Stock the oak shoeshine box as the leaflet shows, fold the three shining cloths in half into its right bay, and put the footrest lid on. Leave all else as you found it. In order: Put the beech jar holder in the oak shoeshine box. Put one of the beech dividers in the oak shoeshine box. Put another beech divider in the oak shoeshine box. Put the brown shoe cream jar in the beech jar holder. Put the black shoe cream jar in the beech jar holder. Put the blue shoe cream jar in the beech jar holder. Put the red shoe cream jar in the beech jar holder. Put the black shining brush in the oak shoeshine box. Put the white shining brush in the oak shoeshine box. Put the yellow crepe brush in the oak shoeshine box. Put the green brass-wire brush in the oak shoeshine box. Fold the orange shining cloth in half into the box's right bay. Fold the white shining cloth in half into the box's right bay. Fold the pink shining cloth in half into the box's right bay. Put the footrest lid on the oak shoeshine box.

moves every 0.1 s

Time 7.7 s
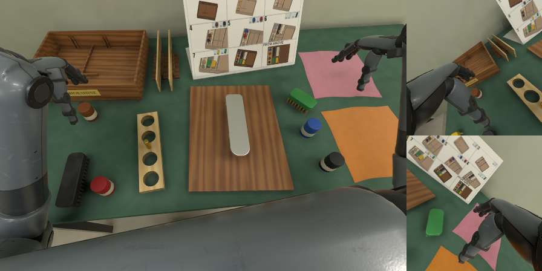C562 R606603359500600499481501598096t517487622i529606624m506607625r482607621e602600262 L425588324500600500518500402096t517513622i529394623m506393625r482393621e409610248 E489561

hold
E498490
E492465
E484434
E479413
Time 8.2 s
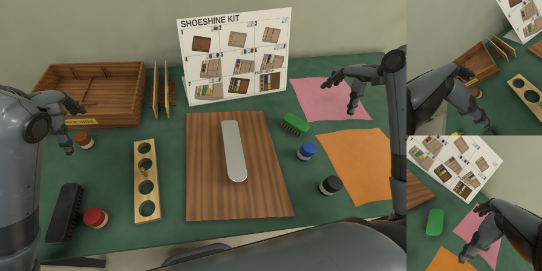C552 R601605361500600499477501597096t517487622i529606624m506607625r482607621e601603263 L422591319500600500522500402096t517513622i529394623m506393625r482393621e408613242 E487552

E479412
E484434
hold
hold
hold
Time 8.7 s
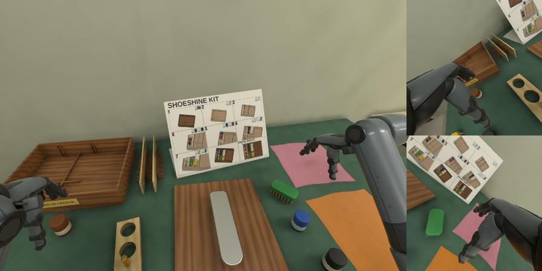C536 R592611364500600499471501596096t517487622i529606624m506607625r482607621e599609267 L416597310500600500529500404096t517513622i529394623m506393625r482393621e408618233 E483536

hold
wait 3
E490505
E465518
E431535
E401550
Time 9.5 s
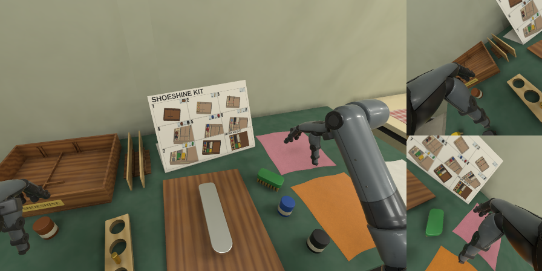C539 R575610375500600499459501591096t517487622i529606624m506607625r482607621e593607279 L407596300500600500540500408096t517513622i529394623m506393625r482393621e408617222 E476539

E387557
E393554
E418542
E452525
hold
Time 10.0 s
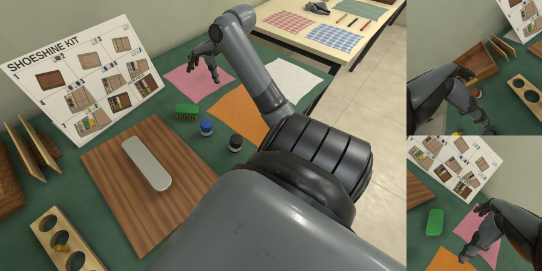C554 R495605397500600499420501561096t517487622i529606624m506607625r482607621e557602321 L384591250500600500579500439096t517513622i529394623m506393625r482393621e422612182 E447554

hold
hold
hold
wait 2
E504500
E520500
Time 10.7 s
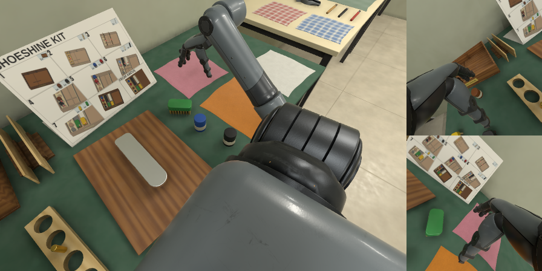C555 R492605397500600499419501559096t517487622i529606624m506607625r482607621e556602323 L384590249500600500580500440096t517513622i529394623m506393625r482393621e423612181 E446554

E547501
E579501
E609502
E633503
E650503
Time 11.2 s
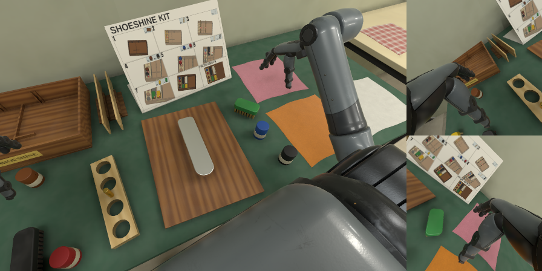C555 R572604380500600499458501591096t517487622i529606624m506607625r482607621e592602284 L406590302500600500542500409096t517513622i529394623m506393625r482393621e408612224 E475555

E658503
E656503
E644503
E624503
E596502
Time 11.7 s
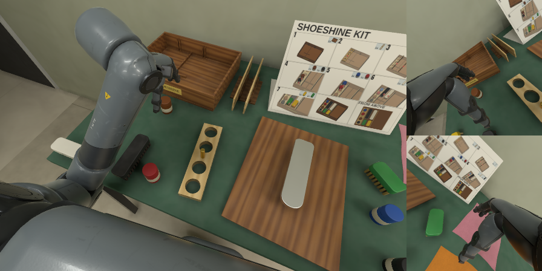C556 R654604286499600500533501594096t517487622i529606624m506607625r482607621e602602204 L481590347500600500466500406096t517513622i529394623m506393625r482393621e428611290 E519556

E562501
hold
hold
hold
hold
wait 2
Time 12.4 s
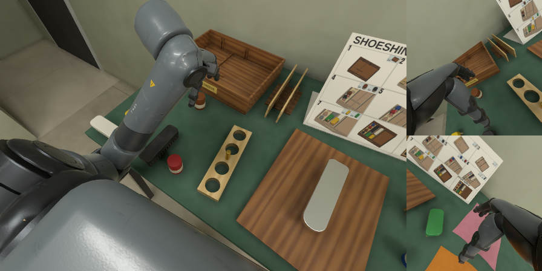C556 R661604261499600500548501588096t517487622i529606624m506607625r482607621e596602188 L500590349500600500451500413096t517513622i529394623m506393625r482393621e438611301 E529556

hold
R500499500
R500496500e500496500 L500501500e498498497
R500492500e500492500 Le495495493
R500489500e499489500 Le493492490
R500487500e499487500 Le492490488
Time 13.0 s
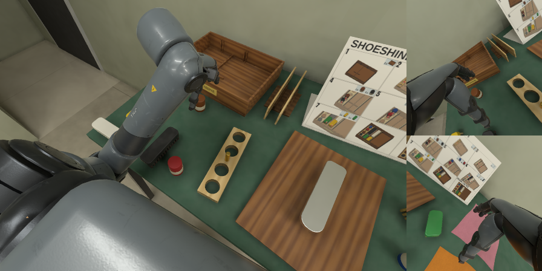C556 R661604261499600500548501588096t517487622i529606624m506607625r482607621e596602188 L500594349500600499451500413096t517513622i529394623m506393625r482393621e437613298 E529556

R500484500e500484500 Le491488487
R500482500e500482500 Le490486486
R499481500e500480500 Le490484485
R499480500e499480500 Le490483484
R500479500e500479500 Le490482484
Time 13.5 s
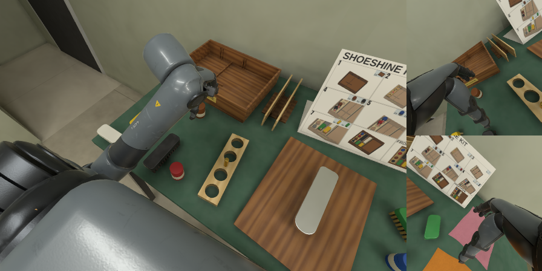C556 R661604261499600500548501588096t517487622i529606624m506607625r482607621e596603188 L500604349500600499451499413096t517513622i529394623m506393625r482393621e432615291 E529556

R500480500e500479500 Le491482485
R500481500e500481499 L500500500e492483486
R500483500e499483500 Le494484488
R500485500e500485500 Le495486490
R500488500e500488500 L499499500e496489492
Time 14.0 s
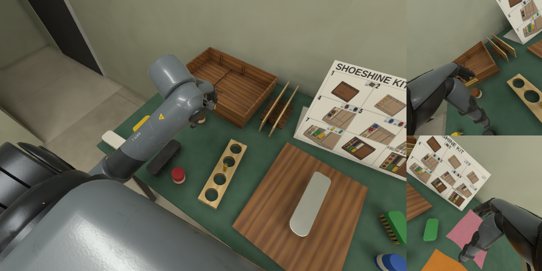C556 R661604261499600500548501588096t517487622i529606624m506607625r482607621e596602188 L500613349500600499451500413096t517513622i529394623m506393625r482393621e428616284 E529556

R500492500e500492500 Le497492495
R500495500e500495500
hold
hold
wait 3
Lr500505501
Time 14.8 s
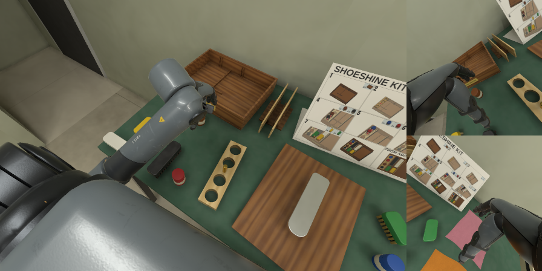C556 R661604261499600500548501588096t517487622i529606624m506607625r482607621e596602188 L500615349500600499451500413096t517513622i529394623m506393625r482393621e427616283 E529556

Lr502527499
Lr505559478
Lr504559453
Lr502535449
hold
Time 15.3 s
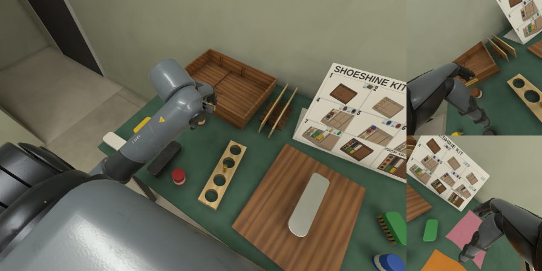C556 R661604261499600500548501588096t517487622i529606624m506607625r482607621e596602188 L500615349500600499451500413096t517513622i529394623m506393625r487459579e427616283 E529556

hold
Lr500500497
L501501499500501500500t500496501i500504501m500504500
L503502497500503500500t500490502i499509501m500510500r500500499
L504504493500506500500t500489501i499511501m500512500
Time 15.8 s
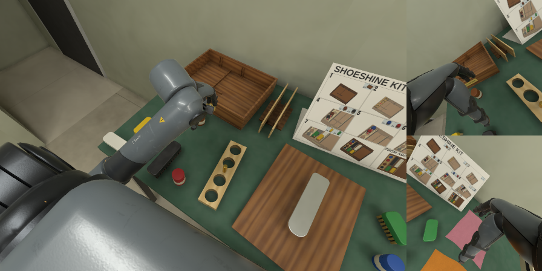C556 R661604261499600500548501588096t517487622i529606624m506607625r482607621e596602188 L500615348500600499450500414094t517509623i529399625m506397625r487460567e427616282 E529556

L506506490500509500500t500488501i499512500m500512500
L508508487500512500500t500488500i499512500m500512500
L509509485500514500500t500488500i499511500m500512500
L509509484500515500500t500498500i500501500m500501500
L510510484500515500500t500489500i500505500m500505500r500500498
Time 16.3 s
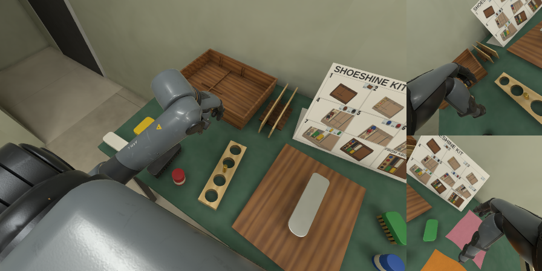C556 R661604261499600500548501588096t517487622i529606624m506607625r482607621e596602188 L504620341500600500432500427060t517492624i527415625m506415625r487460567e423615279 E529556

L510510484500515500500t500497500r500501500
L510510483500515500500m500505500r500500501
L510510483500515500500t500495500i500503500m500504500r500500501
L510510484500515500500t501483497i499508499m500508498r500500498
L510510484500515500500t500500499i500500499m500501500r500500499
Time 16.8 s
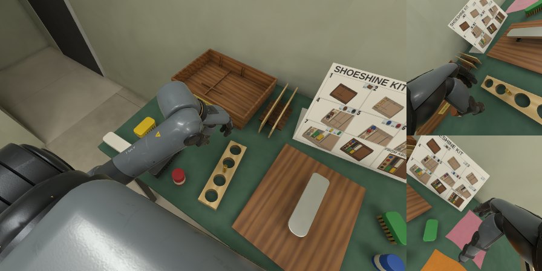C556 R661604261499600500548501588096t517487622i529606624m506607625r482607621e596602188 L510625332499600500414500449045t517482624i526421625m506421624r487460566e419613278 E529556

L510510484500515499500t500505500i500498500r500500501
L510510483499515499500m500496501r500500501
L510510484499515500500
L510510484500515500500
L509509486500514500500
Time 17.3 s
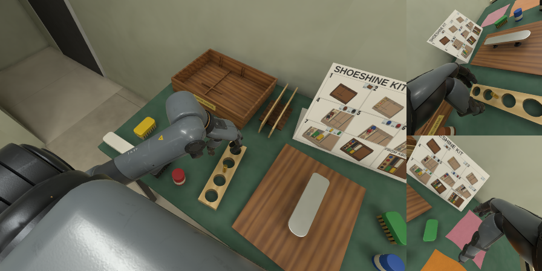C556 R661604261499600500548501588096t517487622i529606624m506607625r482607621e596602188 L515631323500600500403500475051t517487624i527419625m506419625r487460567e417612279 E529556

L508508488500511500500
L506506490500508500500
L504504493500506500500
hold
hold
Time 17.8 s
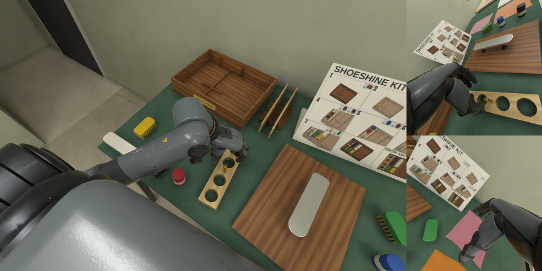C556 R661604261499600500548501588096t517487622i529606624m506607625r482607621e596602188 L518634319500600501401500489051t517487624i527419625m506419625r487460567e417611281 E529556

hold
L500500500500498500500t500495500i500504500m500504500
L500500500500495500500i500502500m500502500
L499500500500492499500t501485498i499507499m500507498r500500498
L499501499500489499500t500499500i500501500m500501500r500499500
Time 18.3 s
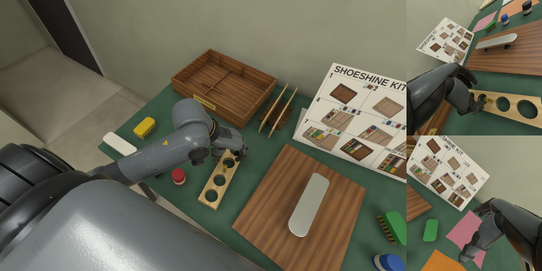C556 R661604261499600500548501588096t517487622i529606624m506607625r482607621e596602188 L518634319500600500402500482042t517481623i526423624m506422624r487460566e417612279 E529556

L499503499500487500500t500490498i500506499m500506499r500500499
L500504500500486500500t499505501i500500501m500500501r500500501
L500505500500486500500
L500506500500486500500
L499507500500486500500i500499500
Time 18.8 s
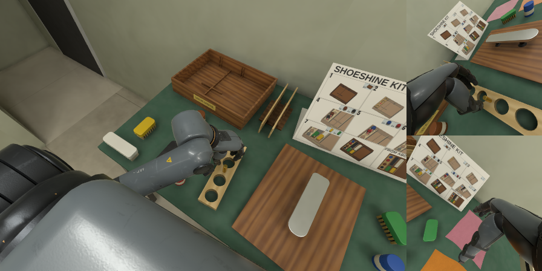C556 R661604261499600500548501588096t517487622i529606624m506607625r482607621e596602188 L518636319500600500409500458040t517481624i526425625m506425624r487460566e419614271 E529556

L499508500500486500500
L499509500500486500500
L500509500500486500500
L500510500500486500500
L500511500500486500500
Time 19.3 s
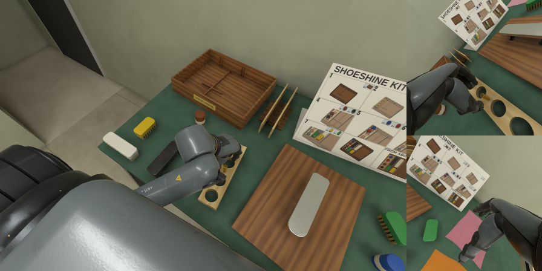C556 R661604261499600500548501588096t517487622i529606624m506607625r482607621e596602188 L518640319500600500423500436041t517482624i526424625m506424624r487460566e423617263 E529556

L499512500500488500500
L499513500500491500500
L500515500501494500500
L500517500501497500500
L500515500500498500500
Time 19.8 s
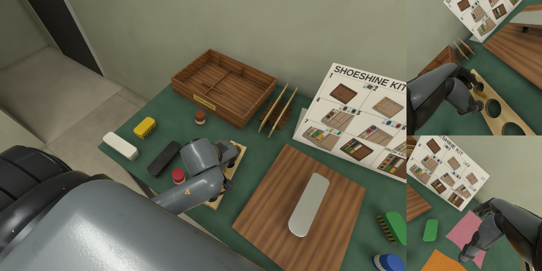C556 R661604261499600500548501588096t517487622i529606624m506607625r482607621e596602188 L518648319501600500434500425041t517482624i526424625m506424624r487460566e425617256 E529556

L499510500
L500505500
hold
L500500500
hold
Lt500497500i500503500m500503500
L501500499t500494500i499506500m500505500
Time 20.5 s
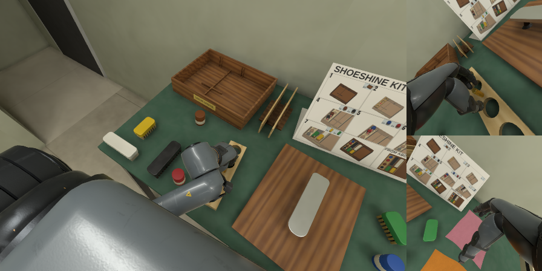C556 R661604261499600500548501588096t517487622i529606624m506607625r482607621e596602188 L518651319501600500435500424040t517481624i526424625m506425624r487460566e425617256 E529556

L503500499m500505500
Lt500495500i499506500m500505500
Lt500496500i499506500m500505500
Lt500496500i499506500m500505500
Lt500496500i499506500m500505500
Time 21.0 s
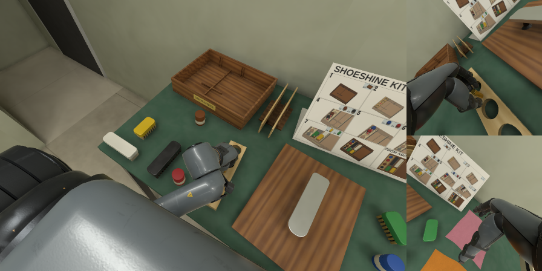C556 R661604261499600500548501588096t517487622i529606624m506607625r482607621e596602188 L518651318501600500435500424023t517474624i525434625m506433625r487460566e425617256 E529556

Lt500496500i499506500m500505500
Lt500495500i499506500m500505500
Lt500495500i499507500m500505500
Lt500495500i500502499m500505500
Lt500495500i500501499m500505500
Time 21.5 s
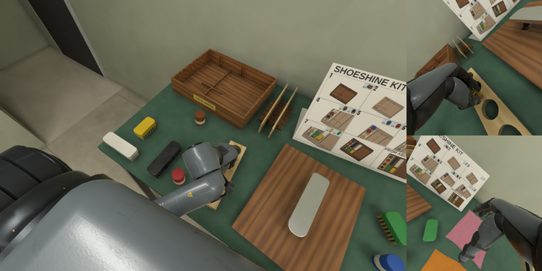C556 R661604261499600500548501588096t517487622i529606624m506607625r482607621e596602188 L518651318501600500435500424009t517467624i524442625m506441625r487460566e425617256 E529556

Lt500495500m500505500
Lt501495498i500504499m500503499
Lt502483494i499510497m500508496r500500498
Lt503473488i499516494m500513492r500500497
Lt503473487
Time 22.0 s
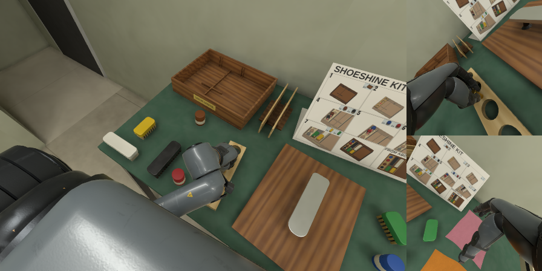C556 R661604261499600500548501588096t517487622i529606624m506607625r482607621e596602188 L518651318501600500435500424003t517463623i524444624m506443624r487460564e425617256 E529556

Lt503479492i499511496m500510495r500500497
Lt503480492r500500497
hold
Lr500500497
hold
hold
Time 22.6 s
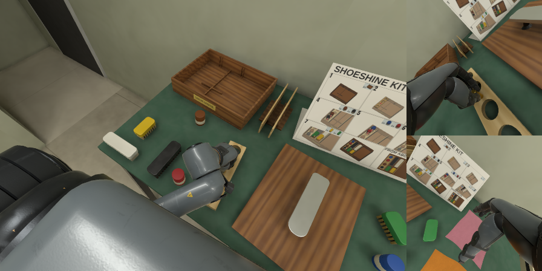C556 R661604261499600500548501588096t517487622i529606624m506607625r482607621e596602188 L518651318501600500435500424003t517464623i524443624m506443624r487460559e425617256 E529556

L500494500r500499498
L500488500
L500481501
L500477501r500499499
L500476502t503479491m500511494r500499499
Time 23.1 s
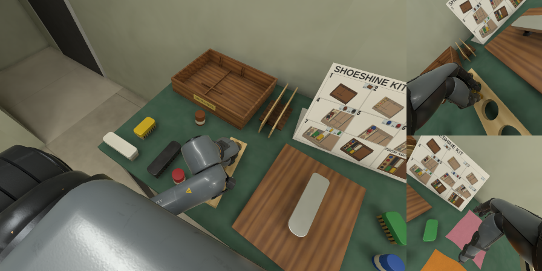C556 R661604261499600500548501588096t517487622i529606624m506607625r482607621e596602188 L518643319501600500435500424003t517463623i524443624m506443624r487458557e427618257 E529556

L500477503t503476489i499513494m500512493r500499499
L499478506t504473488i499515494m500514493r500499499
L497479510t504472487i499516493m500514492
L495481514
L493482517
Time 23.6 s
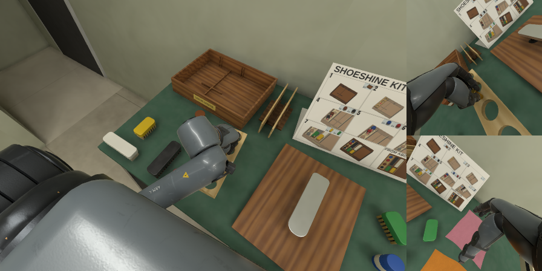C556 R661604261499600500548501588096t517487622i529606624m506607625r482607621e596602188 L517632324501600500435500424003t517463623i524443624m506443624r486457556e430619262 E529556

L492483521
L490484524
L488486528
L487488530
L487491530
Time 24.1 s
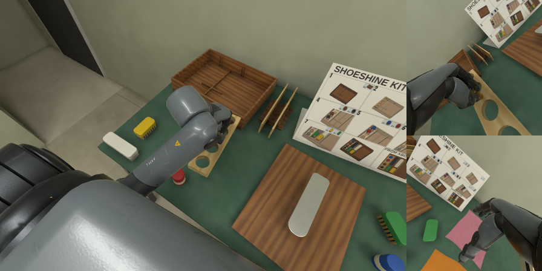C556 R661604261499600500548501588096t517487622i529606624m506607625r482607621e596602188 L511625338501600500435500424003t517463623i524443624m506443624r486457556e432620271 E529556

L488493528501499501500
L490495523
R500500499 L493497517
L496498509
hold
